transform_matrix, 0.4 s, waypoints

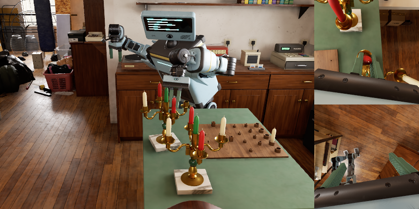R 320 -388 234, 0 0 -100, 0 -100 0, 110. L 603 558 247, 34 26 -90, 62 -79 1, 17. Base. Camera 1362 1376 702, -58 -72 -38, -78 63 1
right matrix: 1.000 -0.001 0.000 0.320 -0.001 -1.000 0.000 -0.388 0.000 0.000 -1.000 0.234; gripper: 0.110
left matrix: 0.707 0.619 0.342 0.603 0.563 -0.785 0.257 0.558 0.428 0.011 -0.904 0.247; gripper: 0.017
base: 0.000 0.000 0.000

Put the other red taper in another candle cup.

left matrix: 0.707 0.619 0.342 0.603 0.563 -0.785 0.257 0.558 0.428 0.011 -0.904 0.246; gripper: 0.032
